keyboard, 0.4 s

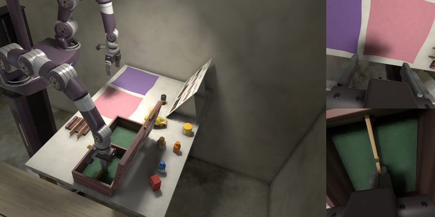R -173 1011 712, 0 100 1, 94 0 -35, 5. L -217 849 1303, 1 100 0, -36 0 -93, 94. Base. Camera 1060, 7 66 75, 99 -11 0

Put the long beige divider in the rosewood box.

R> f13 x5
